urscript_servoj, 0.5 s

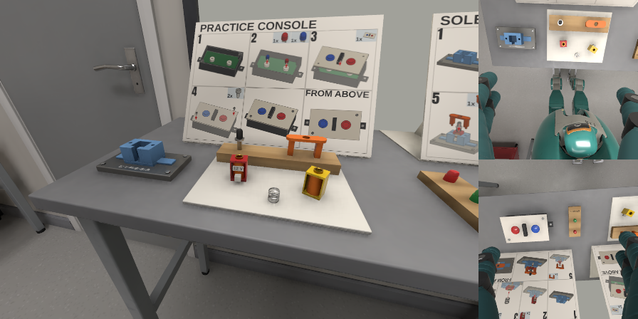R joints 126 85 -74 95 -60 115 135, 402 -309 376, 0 0 -100, 0 100 0, 126, tips 0 -75 146, 12 74 147, -12 74 147. L joints 123 52 -61 85 -64 115 -20, 428 101 379, 0 0 -100, 0 -100 0, 126, tips 0 75 145, 12 -74 147, -12 -74 147. Torso joints 463. Base. Head 14 28. Camera 196 21 179, 86 21 -47, 23 -97 0
servoj([2.2068, 1.4770, -1.2931, 1.6615, -1.0547, 2.0068, 2.3645]) # right
rq_move(0) # right
set_thumb([0.000, -0.075, 0.146]) # right
set_index([0.012, 0.074, 0.147]) # right
set_middle([-0.012, 0.074, 0.147]) # right
servoj([2.1513, 0.9072, -1.0563, 1.4905, -1.1236, 2.0123, -0.3481]) # left
rq_move(0) # left
set_thumb([0.000, 0.075, 0.145]) # left
set_index([0.012, -0.074, 0.147]) # left
set_middle([-0.012, -0.074, 0.147]) # left
set_torso([0.463])
set_base([0.000, 0.000, 0.0000])
set_head([0.2360, 0.4877])

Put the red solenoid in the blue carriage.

servoj([2.2046, 1.4760, -1.2942, 1.6611, -1.0554, 2.0054, 2.3637]) # right
servoj([2.1605, 0.9286, -1.1235, 1.5244, -1.1052, 1.9507, -0.4734]) # left
rq_move(26) # left
set_thumb([0.000, 0.064, 0.145]) # left
set_index([0.012, -0.063, 0.147]) # left
set_middle([-0.012, -0.063, 0.147]) # left
set_base([0.000, 0.000, 0.0001])
set_head([0.2401, 0.4910])
